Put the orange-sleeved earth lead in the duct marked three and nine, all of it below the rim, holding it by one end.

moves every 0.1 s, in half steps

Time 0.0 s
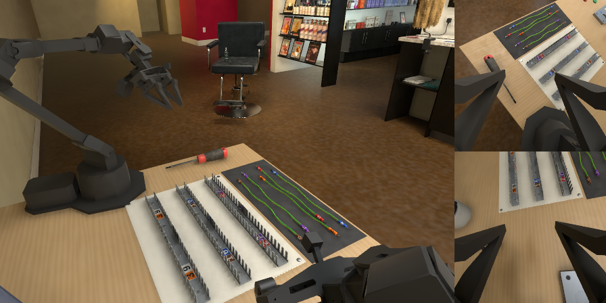C528 R513586314462575555590516541066 L464566446560576473475486404066

R501484504504500499500 L503494500502500499491
L514498501503506497500
L533502501505514493487
L561514501506524492500
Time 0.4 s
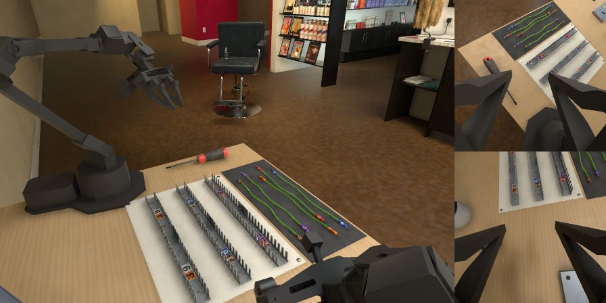C528 R513586314462575555590516541066 L466567445559576472471487405049

L588524498507528489491
L608536497507532489500
L619546498508534488491
L623552500508534488500
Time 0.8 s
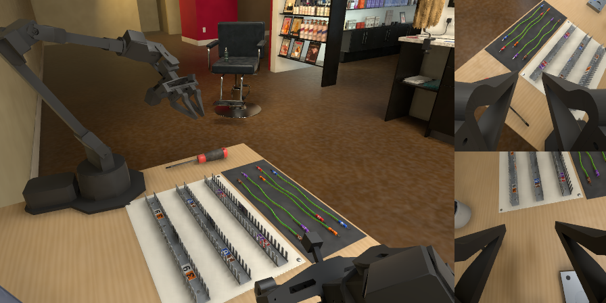C528 R513586314462575555590516541066 L482574444556574463453492412031

L623556500508534488491
L622560498507536489500
L621564497507536489497
L617570495507536489500
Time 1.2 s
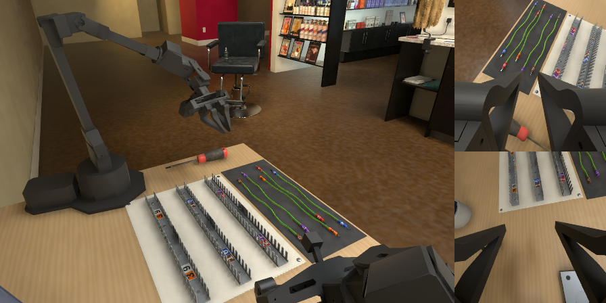C528 R513586314462575555590516541066 L500586444550573454435497424020

L613572493507534489500
L603572488507534489500
L590568486507532489500
L571556484505530490500
